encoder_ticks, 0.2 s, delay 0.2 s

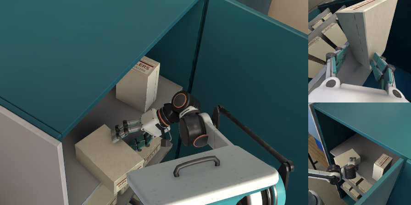R joints 19 -5 119 48 84 6, 497 39 57, 35 67 -66, 31 59 75, 83. Torso joints 221. Camera -309 641 1453, 48 -43 -76, -59 -80 7
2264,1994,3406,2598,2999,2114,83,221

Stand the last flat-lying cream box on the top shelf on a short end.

2317,1975,3459,2712,3021,2076,120,221
